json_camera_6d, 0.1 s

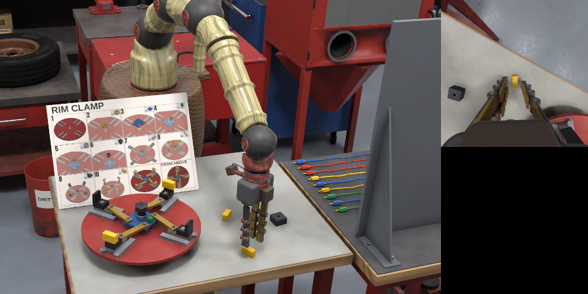R 79 232 1661, -5 88 47, -64 33 -69, 31. Base. Camera 1041, 4 -88 -47
{"arm": {"position": [0.079, 0.232, 1.661], "rotation": [0.764, 0.336, -0.551, -0.644, 0.331, -0.690], "gripper": 0.031}, "base": [0.000, 0.000, 0.000]}

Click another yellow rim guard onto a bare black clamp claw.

{"arm": {"position": [0.080, 0.233, 1.661], "rotation": [0.764, 0.335, -0.551, -0.643, 0.332, -0.690], "gripper": 0.031}, "base": [0.000, 0.000, 0.000]}
